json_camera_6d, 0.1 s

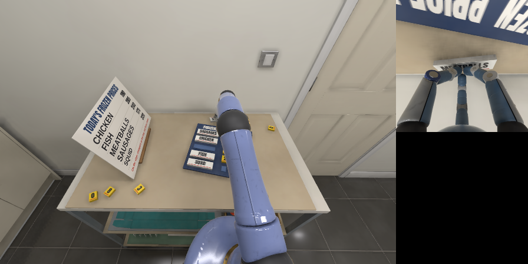R 138 -96 1001, 1 24 97, -86 -50 13, 5, tips 0 -9 145, 9 7 146, -10 6 147. Base. Camera 681, 0 -70 -71
{"arm": {"position": [0.138, -0.096, 1.001], "rotation": [-0.513, 0.833, -0.206, -0.858, -0.496, 0.133], "gripper": 0.005, "thumb": [0.000, -0.009, 0.145], "index": [0.009, 0.007, 0.146], "middle": [-0.010, 0.006, 0.147]}, "base": [0.000, 0.000, 0.000]}

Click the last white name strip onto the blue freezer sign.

{"arm": {"position": [0.151, -0.085, 0.993], "rotation": [-0.514, 0.831, -0.212, -0.858, -0.495, 0.138], "gripper": 0.010, "thumb": [0.000, -0.014, 0.147], "index": [0.011, 0.006, 0.147], "middle": [-0.010, 0.006, 0.147]}, "base": [0.000, 0.000, 0.000]}
